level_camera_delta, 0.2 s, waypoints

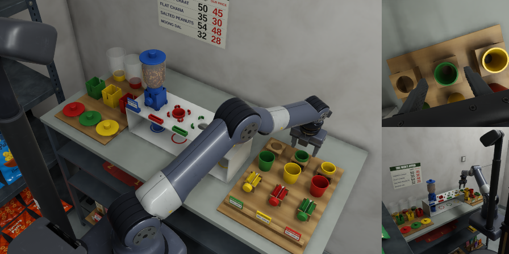R 416 959 895, 11 98 16, 82 0 -58, 68. Base. Camera 1053, 0 69 72, 100 -1 0

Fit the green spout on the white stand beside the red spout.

R501506500500500499500 B500500500
